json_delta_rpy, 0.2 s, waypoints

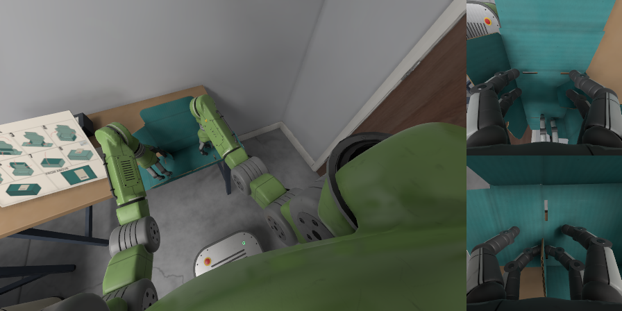R 560 -119 16, -5 0 -100, -2 100 0, 66, tips 17 -47 147, 18 35 146, -18 5 143, -18 -8 144. L 537 114 45, 2 -26 -97, 100 3 2, 79, tips 19 48 147, 18 -48 147, -18 -48 146, -18 48 146. Base. Camera 92 -27 691, 48 -22 -85, -41 -91 0

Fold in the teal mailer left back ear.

{"right": {"position": {"x": -2.0, "y": -1.8, "z": -12.9}, "rotation": {"roll": 0.0, "pitch": 0.5, "yaw": 0.0}, "grip": 0.58, "thumb": {"thumb_x": 0.4, "thumb_y": -2.6, "thumb_z": 0.3}, "index": {"index_x": 0.0, "index_y": 4.4, "index_z": 1.0}, "middle": {"middle_x": 0.0, "middle_y": -10.3, "middle_z": -4.2}, "ring": {"ring_x": 0.0, "ring_y": 13.4, "ring_z": -5.2}}, "left": {"position": {"x": 2.8, "y": 9.4, "z": 26.4}, "rotation": {"roll": 3.6, "pitch": -3.3, "yaw": 0.4}, "thumb": {"thumb_x": 0.0, "thumb_y": -0.1, "thumb_z": 0.0}, "index": {"index_x": 0.0, "index_y": -0.1, "index_z": -0.1}, "middle": {"middle_x": 0.0, "middle_y": -0.3, "middle_z": 0.0}, "ring": {"ring_x": 0.0, "ring_y": 0.2, "ring_z": 0.1}}, "base": {"forward": 0.1, "left": -0.1, "turn_left": 0.0}}
